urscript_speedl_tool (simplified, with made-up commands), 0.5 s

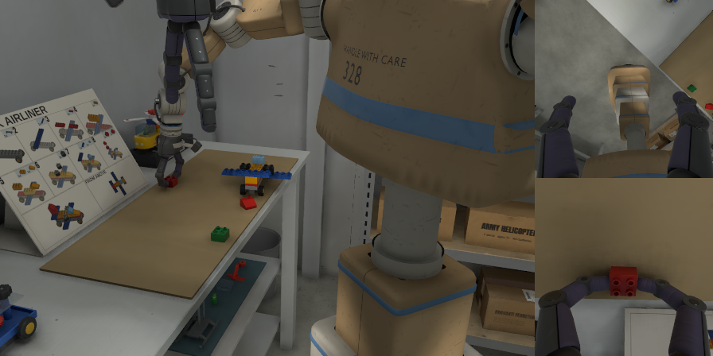R -271 515 1273, -10 99 3, -31 0 -95, 29, tips 0 -24 130, 0 22 131. L -93 130 570, 0 100 0, -42 0 91, 126, tips 0 75 146, 0 -74 147. Base. Camera 1326, 0 36 93, 100 0 0

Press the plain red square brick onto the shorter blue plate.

right: speedl(in_tool([0.007, 0.000, -0.026, 0.00, 0.00, -0.01]), a=5)
right: rq_move(233)
right: set_thumb([0.000, 0.036, -0.019])
right: set_index([0.000, -0.050, -0.030])
left: speedl(in_tool([0.001, 0.000, 0.000, 0.00, 0.00, 0.00]), a=5)
left: rq_move(0)
left: set_thumb([0.000, 0.000, 0.000])
left: set_index([0.000, 0.000, 0.000])
set_base([0.000, 0.000, 0.000])
